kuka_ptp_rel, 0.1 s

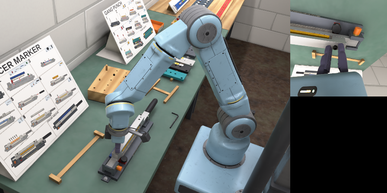R joints -28 25 12 120 -19 41 11, 396 260 946, 0 0 -100, -41 91 0, 16. Torso joints 518. Base. Camera 85 862 1717, 28 -73 -62, -90 -42 9

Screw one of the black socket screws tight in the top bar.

PTP_REL {A1 2.45, A2 0.13, A3 3.09, A4 0.41, A5 -2.26, A6 0.14, A7 -9.97}
